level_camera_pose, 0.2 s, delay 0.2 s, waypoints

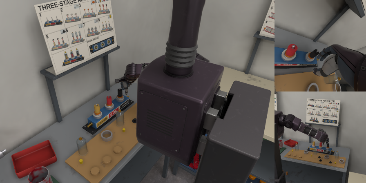R -56 693 990, 0 100 1, -32 -1 95, 31, tips 12 17 104, 20 61 105, 5 61 105, -9 34 55, -18 33 50. Base. Camera 852, 1 58 82, 100 -2 0
R486673497500600501468499595031t500500500i500500500m500500500r500500500l500500500 B500500500

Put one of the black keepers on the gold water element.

R497688480500600500447500585026t500504500i500498500m500497500l501500499 B501501500
